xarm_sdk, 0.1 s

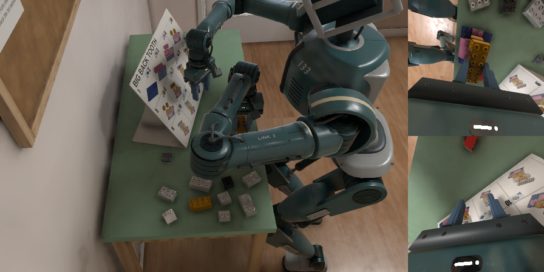R 418 -98 826, -1 0 -100, 50 87 0, 51. L 271 60 837, 1 1 -100, 99 16 1, 30. Base. Camera 268 843 1694, 10 -65 -76, -99 -12 -3
right.set_servo_cartesian([417.8, -98.3, 826.4, -180.0, -0.4, 150.3])
right.set_gripper_position(398)
left.set_servo_cartesian([270.8, 59.9, 837.2, 179.6, -0.2, 99.0])
left.set_gripper_position(235)
base.move(0.0, 0.0, 0.0)

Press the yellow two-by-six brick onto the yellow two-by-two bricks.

right.set_servo_cartesian([417.6, -97.9, 826.7, -180.0, -0.4, 150.2])
left.set_servo_cartesian([263.2, 56.5, 822.3, 179.7, -0.2, 98.8])
left.set_gripper_position(150)
base.move(-0.1, 0.0, 0.0)
